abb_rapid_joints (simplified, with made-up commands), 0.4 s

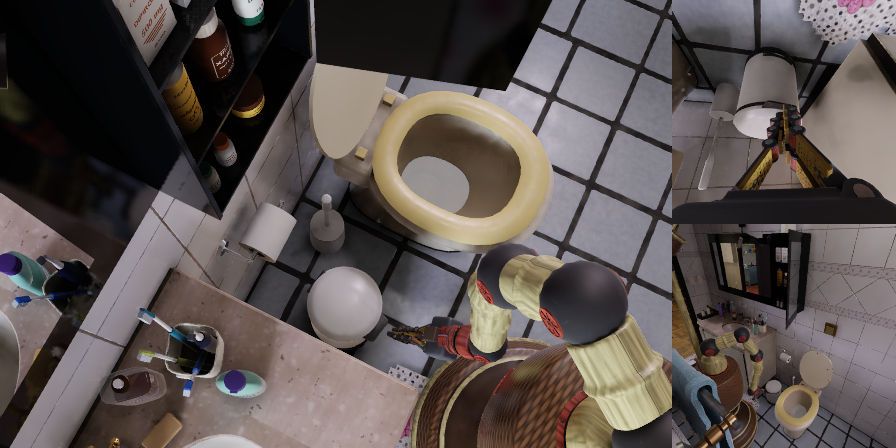R joints 20 74 71 50 -35 -53 -14, 412 -4 281, 59 27 -76, -42 91 0, 0. Torso joints 120. Camera 397 267 2135, 16 -20 -97, -78 -63 0
MoveAbsJ [19.9,74.5,71.5,50.3,-34.6,-53.2,-14.5], v10, fine, tool0;
g_MoveTo 0.0;
Set_torso [119.9];

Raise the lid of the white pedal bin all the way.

MoveAbsJ [19.9,89.9,63.5,39.6,-36.4,-50.5,-12.1], v200, fine, tool0;
g_MoveTo 0.9;
